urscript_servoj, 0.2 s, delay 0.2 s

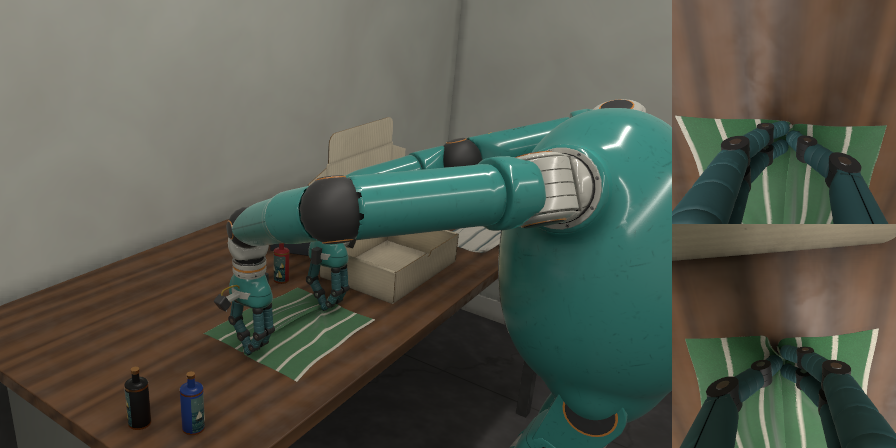R joints 91 -8 -71 37 -105 82 66, 460 175 18, -1 1 -100, -100 6 1, 0, tips 0 -10 146, 12 4 147, -12 3 147. L joints 75 76 -84 88 -87 66 25, 472 398 18, -2 0 -100, 100 -6 -2, 0, tips 0 11 147, 12 -2 148, -12 -2 147. Torso joints 473. Base. Camera -263 1205 704, 52 -76 -38, -82 -58 3
servoj([1.5967, -0.1454, -1.2404, 0.6491, -1.8245, 1.4295, 1.1541]) # right
rq_move(255) # right
set_thumb([0.000, -0.010, 0.146]) # right
set_index([0.012, 0.004, 0.147]) # right
set_middle([-0.012, 0.003, 0.147]) # right
servoj([1.3104, 1.3266, -1.4728, 1.5444, -1.5167, 1.1509, 0.4360]) # left
rq_move(255) # left
set_thumb([0.000, 0.011, 0.147]) # left
set_index([0.012, -0.002, 0.148]) # left
set_middle([-0.012, -0.002, 0.147]) # left
set_torso([0.473])
set_base([0.000, 0.000, 0.0000])

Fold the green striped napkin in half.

servoj([1.5965, -0.1447, -1.2419, 0.6484, -1.8254, 1.4302, 1.1557]) # right
set_thumb([0.000, 0.000, 0.141]) # right
set_index([0.012, -0.003, 0.144]) # right
set_middle([-0.012, -0.005, 0.143]) # right
servoj([1.3088, 1.3252, -1.4754, 1.5426, -1.5154, 1.1542, 0.4348]) # left
set_thumb([0.000, -0.002, 0.142]) # left
set_index([0.012, 0.006, 0.144]) # left
set_middle([-0.012, 0.007, 0.143]) # left
